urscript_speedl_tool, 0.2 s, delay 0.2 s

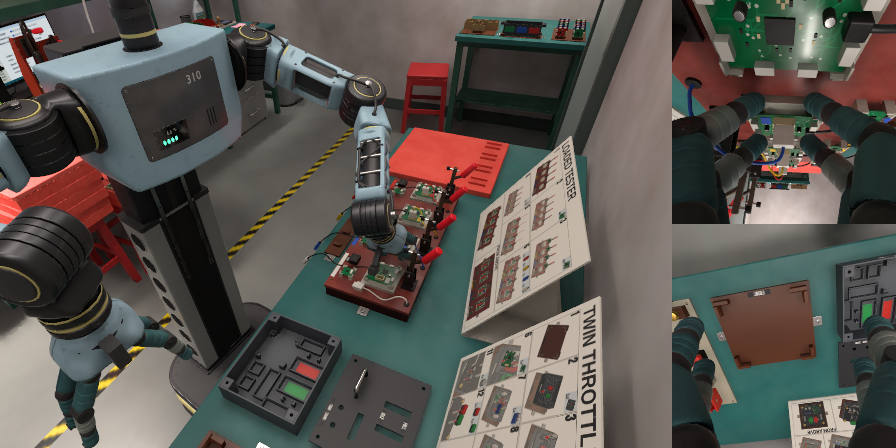R -275 449 249, 0 100 0, 59 0 81, 112, tips 19 -66 131, 19 66 131, -19 66 131, -19 -66 131. L 106 638 677, 28 82 50, -90 4 44, 27, tips 19 22 131, 19 -22 131, -19 -21 131, -19 21 131. Base. Camera 707, -3 64 77, 100 5 0

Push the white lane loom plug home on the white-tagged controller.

speedl(in_tool([0.000, 0.000, 0.000, 0.00, 0.00, 0.00]), a=5) # right
rq_move(0) # right
set_thumb([0.000, 0.000, 0.000]) # right
set_index([0.000, 0.000, 0.000]) # right
set_middle([0.000, 0.000, 0.000]) # right
set_ring([0.000, 0.000, 0.000]) # right
speedl(in_tool([0.017, 0.045, -0.059, 0.07, 0.43, 0.44]), a=5) # left
rq_move(194) # left
set_thumb([0.000, 0.000, 0.000]) # left
set_index([0.000, 0.000, 0.000]) # left
set_middle([0.000, 0.000, 0.000]) # left
set_ring([0.000, 0.000, 0.000]) # left
set_base([0.000, 0.000, 0.00])
